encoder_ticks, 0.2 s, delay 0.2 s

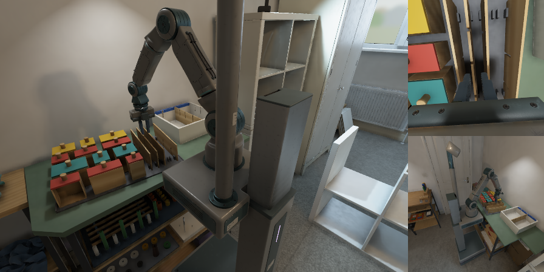R joints -8 30 5 112 -5 38 25, 518 94 146, 0 -1 -100, -16 -99 1, 20. Torso joints 612. Base. Camera -382 501 617, 65 -59 -48, -68 -74 -2
1958,2391,2104,3323,1995,2479,2332,20,612,0,0,2048

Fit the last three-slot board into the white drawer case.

1947,2399,2103,3330,1994,2464,2344,20,612,0,0,2048
